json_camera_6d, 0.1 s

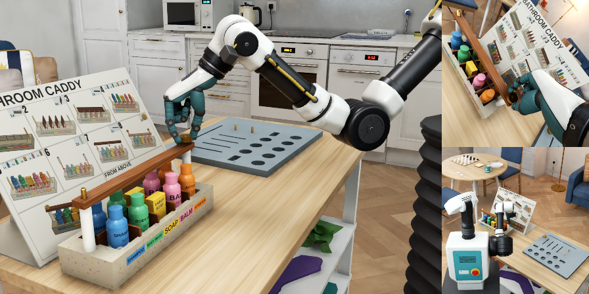R -73 -24 924, 1 95 30, -100 2 -3, 6, tips 5 32 125, 27 61 126, 7 45 69, -10 42 61, -21 41 56. Base. Camera 429, -1 -95 -32
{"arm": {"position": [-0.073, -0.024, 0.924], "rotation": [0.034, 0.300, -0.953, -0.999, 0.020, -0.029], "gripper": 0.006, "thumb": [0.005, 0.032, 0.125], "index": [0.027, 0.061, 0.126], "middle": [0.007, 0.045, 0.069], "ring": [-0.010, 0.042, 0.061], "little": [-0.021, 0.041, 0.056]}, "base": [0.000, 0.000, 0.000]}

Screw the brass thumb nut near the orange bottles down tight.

{"arm": {"position": [-0.072, -0.025, 0.924], "rotation": [0.033, 0.301, -0.953, -0.999, 0.021, -0.028], "gripper": 0.000, "thumb": [0.017, 0.041, 0.122], "index": [0.020, 0.050, 0.122], "middle": [0.007, 0.045, 0.069], "ring": [-0.010, 0.042, 0.061], "little": [-0.021, 0.041, 0.056]}, "base": [0.000, 0.000, 0.000]}
